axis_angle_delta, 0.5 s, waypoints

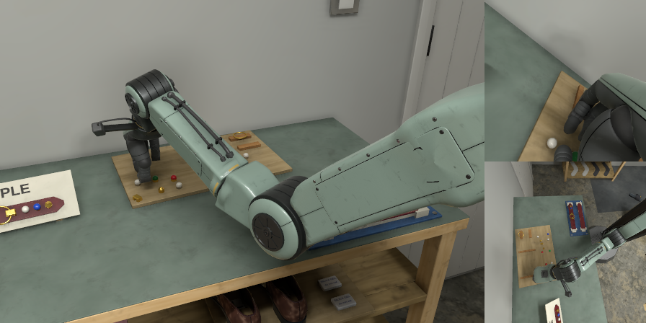R 814 39 879, 0 0 -100, 94 -34 0, 8, tips 22 37 129, 24 75 131, 8 52 89, -13 48 80. Base. Camera -10 431 1393, 68 -56 -48, -64 -77 -1

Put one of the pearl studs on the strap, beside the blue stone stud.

position: 0.2 0.6 -1.1; rotation: 0.36 -0.93 -0.09 0.2; gripper: 0.9; thumb: 0.0 -0.1 0.0; index: 0.0 0.0 0.0; middle: 0.0 0.0 -0.1; ring: 0.0 0.0 0.0
base: 0.0 0.0 0.0
